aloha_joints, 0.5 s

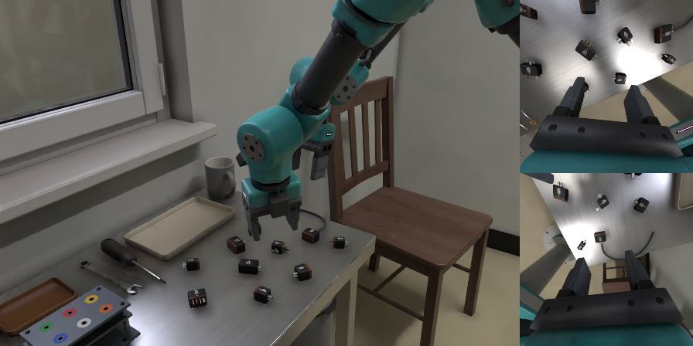R joints -35 49 97 -20 40 -25, 594 101 929, 5 12 -99, 96 -26 2, 56. L joints 0 35 112 -18 31 -29, 591 266 882, 7 -19 -98, -70 -71 8, 64. Camera 267 917 1313, 43 -81 -41, -89 -46 -3
[-0.002, 0.610, 1.949, -0.322, 0.537, -0.513, 0.68, -0.602, 0.858, 1.701, -0.346, 0.699, -0.434, 0.60]

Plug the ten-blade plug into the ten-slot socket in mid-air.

[0.103, 0.770, 1.720, 0.074, 0.551, -1.429, 0.68, -0.571, 1.044, 1.507, -0.302, 0.552, -0.365, 0.60]
